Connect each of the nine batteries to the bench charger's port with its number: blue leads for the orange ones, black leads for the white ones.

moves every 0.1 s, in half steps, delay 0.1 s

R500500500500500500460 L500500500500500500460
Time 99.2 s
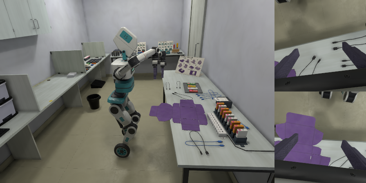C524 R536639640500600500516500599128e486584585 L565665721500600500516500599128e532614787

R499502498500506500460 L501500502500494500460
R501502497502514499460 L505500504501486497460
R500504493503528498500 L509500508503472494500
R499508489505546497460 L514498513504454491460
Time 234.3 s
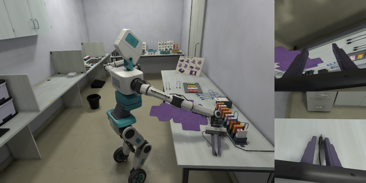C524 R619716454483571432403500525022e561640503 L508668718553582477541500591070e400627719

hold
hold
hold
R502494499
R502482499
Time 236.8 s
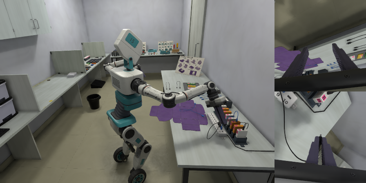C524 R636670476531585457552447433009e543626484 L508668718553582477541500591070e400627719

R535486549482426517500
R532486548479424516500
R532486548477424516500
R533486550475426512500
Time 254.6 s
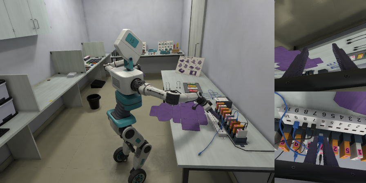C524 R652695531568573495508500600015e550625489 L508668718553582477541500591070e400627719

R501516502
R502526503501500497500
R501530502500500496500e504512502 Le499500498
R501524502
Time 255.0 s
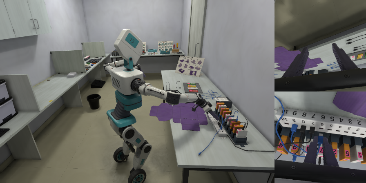C524 R653699531569572495508500600015e551625490 L508668718553582477541500591070e400627719

R499518498
R502510499
R501510497
R500512500
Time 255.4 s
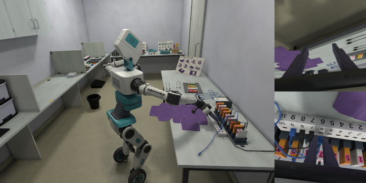C524 R653703531570571494508500600015e551627490 L508668718553582477541500591070e400627719

R500516500
R500522500
R500534500
R500540500
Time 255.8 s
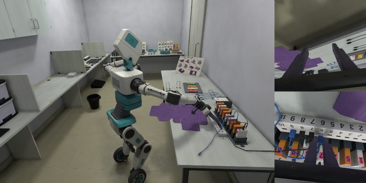C524 R653704531571570494508500600015e552627491 L507667718553581477541500591070e400627719

R498536501
R497520499
R497510499
R497500499
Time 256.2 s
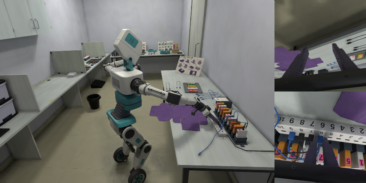C524 R653706531572570494508500600015e552627491 L507668718553582477541500591070e400627719

R498494501
R498492501
hold
hold
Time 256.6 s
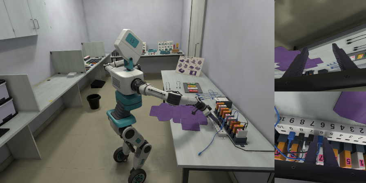C524 R653706531570571495508500600015e552627491 L508668718553582477540500591070e400627719

R498498501
hold
hold
hold
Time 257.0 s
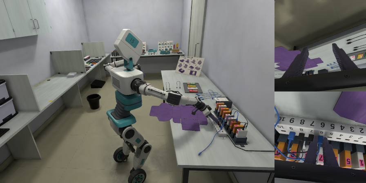C524 R653705531570571494508500600015e552627491 L508667718553582477541500591070e400627719

R500500500
hold
hold
hold
R498496501500500500510
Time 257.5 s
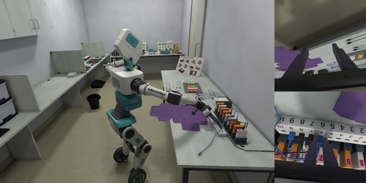C524 R653705531570571494508500600015e552627491 L508668718553582477541500591070e400627719

R498494501500500500503
hold
hold
R492492502
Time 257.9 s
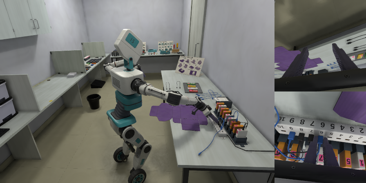C524 R653705531570571495508500600018e552627491 L508668718553582477541500591070e400627719

R488488502500500500504
R480474502
R471462503501500502500
R465454499504504502500
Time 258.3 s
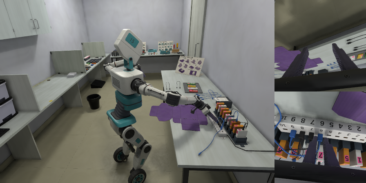C524 R650702531570571495508500600022e550627489 L508668718553582477541500591070e400627719

R464452493505512501500
R469458483514526504500
R476466470524540505500
R482476457533554504500
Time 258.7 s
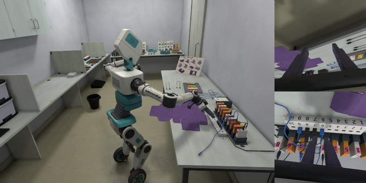C524 R643691530568573492518494598022e544628484 L508668718553582477541500591070e400627719

R487484452537564504500
R488488447537570504500
R488488447536574502500
R484488447535576501500
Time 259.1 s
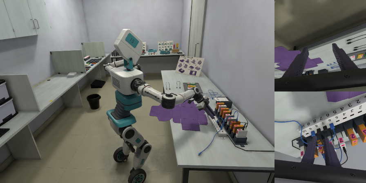C524 R639687518558579481565469570022e542628483 L508668718553582477541500591070e400627719

R483488450533576497500
R481490451530576496500
R480492449528576496500
R478494450524578493500
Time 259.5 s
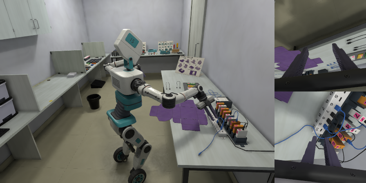C524 R635684507545585471589457513022e543627484 L508668718553582477541500591070e400627719

R477498451523578492500
R476502454519578489500
R474506455516580488540
R474506455514580488500
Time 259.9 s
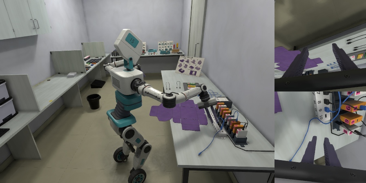C524 R631684497532587463580454461022e544627484 L508668718553582477541500591070e400627719

R472506456513580486500
R471508457509580483500
R472508459504580484500
R470506460502580483500
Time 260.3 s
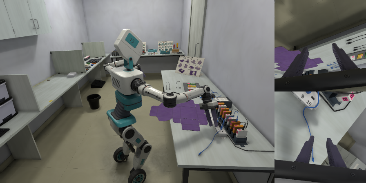C524 R625686487517589457537454419048e545627485 L508668718553582477541500591070e400627719

R469506462501580481500
R466508462498580480500
R467508463494580481500e509492508 Le501500502
R468510465491580480500
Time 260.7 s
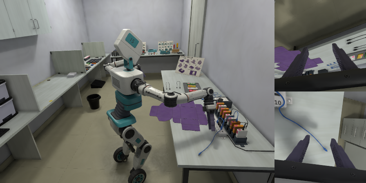C524 R617688478499587451470453417062e547626487 L508668718553582477541500591070e400627719

R468510468488578479500
R465518467486578480500
R466522469484578479500
R467524471479576480500
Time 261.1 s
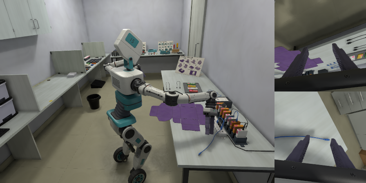C524 R610690471484585449427455449062e549626488 L508668718553582477541500591070e400627719

R468524472476576479500
R466526473474574478500
R466528473471574477500
R467528475467572479500e523504519
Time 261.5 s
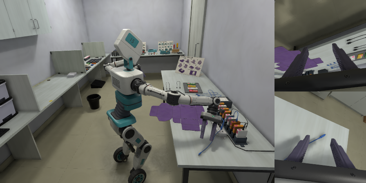C524 R603695465467580449406466506062e552627491 L508668718553582477541500591070e400627719

R469526478466570480500e526504525
R474522483467562482500
R475520484470552485500
R482514489480538489500
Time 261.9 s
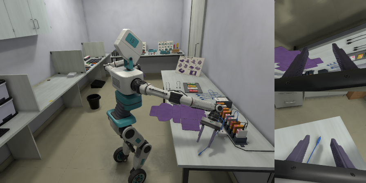C524 R596701460452573451420488559062e557629496 L508668718553582477541500591070e400627719

R490508494487524494500
R496504498494510497500
hold
hold
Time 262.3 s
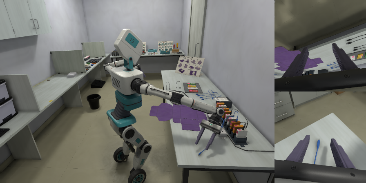C524 R594704458447570453434500575062e559631499 L508668718553582477541500591070e400627719

hold
R503500501506500494488
R505500504511502487500
R508498507519502477500
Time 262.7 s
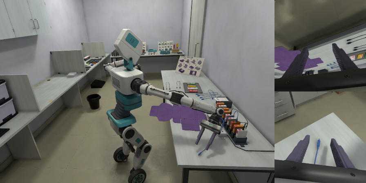C524 R594704458448572454433500575062e558630498 L508668718553582477541500591070e400627719

R515498510526502469500
R518498511528504465500
R518496511529504467500
R512494509523502475500
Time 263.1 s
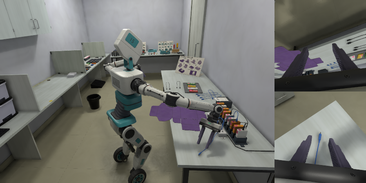C524 R597703460465588469435501576050e547628487 L508668718553582477541500591070e400627719

R507496505513500486500
R505498501506500494500
hold
hold
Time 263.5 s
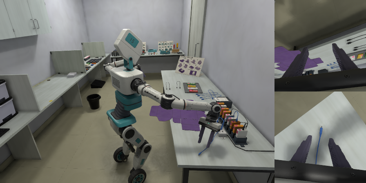C524 R599702461476595480436500577050e541628482 L508668718553582477541500591070e400627719

hold
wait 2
R500512500500500500470
R498526501
R498540501
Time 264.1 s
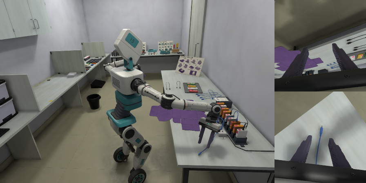C524 R598705461476595480436500577050e541628482 L508668718553582477541500591070e400627719

R500548500499500498500
R499548498
R500542500
R500530500
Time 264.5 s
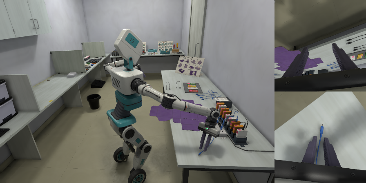C524 R598714461476595480436500577020e543629483 L508668718553582477541500591070e400627719

R500518500
R500508500
hold
hold
R500502500500500500480
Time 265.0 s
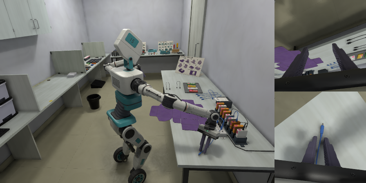C524 R598717461476595480436500577020e544629484 L508668718553582477541500591070e400627719

hold
hold
hold
hold
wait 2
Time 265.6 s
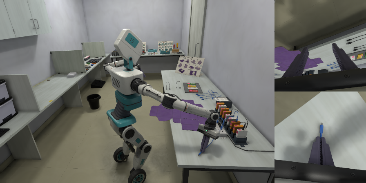C524 R598717462476595480436500577002e544629484 L508668718553582477541500591070e400627719

hold
hold
hold
R501496497
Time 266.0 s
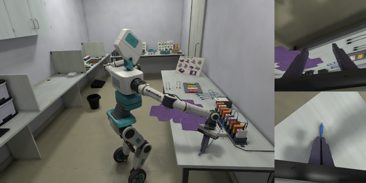C524 R598717462476595480436500577002e544629484 L508668718553582477541500591070e400627719

R503486498500498500500
R513474506502488499500
R523468517503476498500
R540466530503458498500
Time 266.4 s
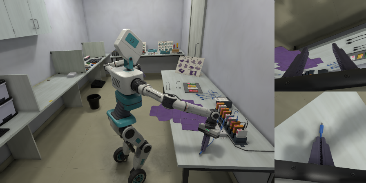C524 R600714462477595480433500574002e543629484 L508668718553582477541500591070e400627719

R555468540502442499500
R567478549501428497500
R574492552499422498500
R575504554497428499500
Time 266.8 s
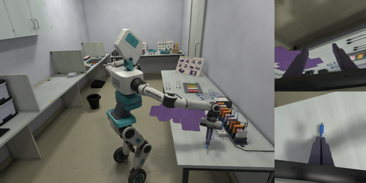C524 R611708470489596474408500540002e545628485 L508668718553582477541500591070e400627719

R571514552497436499500e535494528 Le500502500
R559524542497452499500
R543528531497468499500
R523530517499484498500
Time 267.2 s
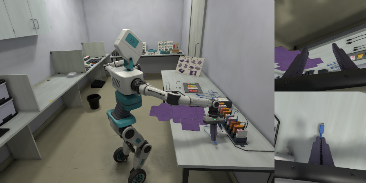C524 R626710481502595470400500494002e553627492 L508668718553582477541500591070e400627719

R511526507501494497500
R501518502
R500510500500500500500
R500506500
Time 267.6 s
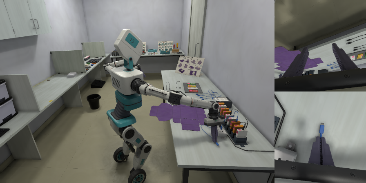C524 R629716484505595470401500486002e555628494 L508668718553582477541500591070e400627719

hold
hold
hold
hold
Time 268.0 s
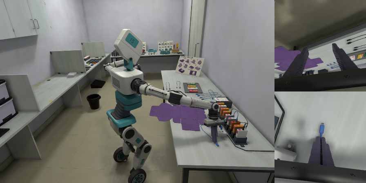C524 R629717484505595469401500486002e555628494 L508668718553582477541500591070e400627719

hold
R500500500500500500528
hold
hold
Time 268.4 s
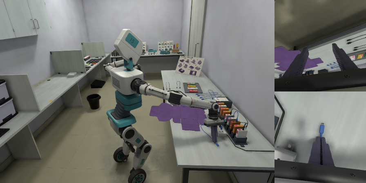C524 R629717484505595470401500486002e555628494 L508668718553582477541500591070e400627719

hold
hold
hold
R500498500
